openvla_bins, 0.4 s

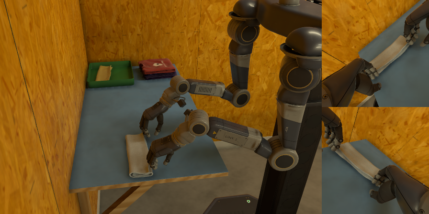R -38 112 1259, -6 92 40, -95 7 -32, 19, tips 15 30 124, 21 64 125, 4 64 126, -12 64 122, -28 66 109. L -1 201 1090, -5 81 58, 100 7 -1, 19, tips 15 -30 125, 21 -64 125, 4 -63 125, -13 -64 122, -28 -66 109. Base. Camera 1564, -1 -87 -50

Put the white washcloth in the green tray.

128 115 113 129 138 122 49 128 128 128 128 128 128 128 128 128 128 128 128 128 128 128 119 113 127 133 152 137 49 128 128 128 128 128 128 128 128 128 128 128 128 128 128 128 128 128 128
